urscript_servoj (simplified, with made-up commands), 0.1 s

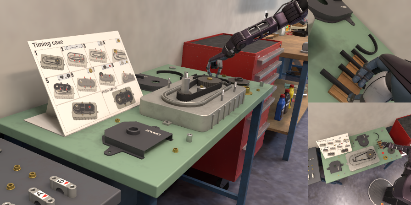R joints -15 59 -9 76 26 -34 62, 346 -545 50, 0 0 -100, 72 -70 0, 19, tips 13 22 104, 20 54 106, 5 55 105, -8 34 56, -18 33 50. Torso joints 883. Base. Camera 1012 963 455, -23 -91 -33, -97 22 7
servoj([-0.2663, 1.0324, -0.1540, 1.3220, 0.4505, -0.6019, 1.0804])
rq_move(193)
set_thumb([0.013, 0.022, 0.104])
set_index([0.020, 0.054, 0.106])
set_middle([0.005, 0.055, 0.105])
set_ring([-0.008, 0.034, 0.056])
set_little([-0.018, 0.033, 0.050])
set_torso([0.883])
set_base([0.000, 0.000, 0.0000])

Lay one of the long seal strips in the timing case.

servoj([-0.2624, 1.0295, -0.1556, 1.3190, 0.4481, -0.6022, 1.0794])
rq_move(199)
set_thumb([0.013, 0.024, 0.105])
set_index([0.020, 0.055, 0.105])
set_middle([0.005, 0.055, 0.106])
set_ring([-0.008, 0.034, 0.055])
set_little([-0.017, 0.033, 0.050])
set_base([0.000, 0.000, -0.0002])
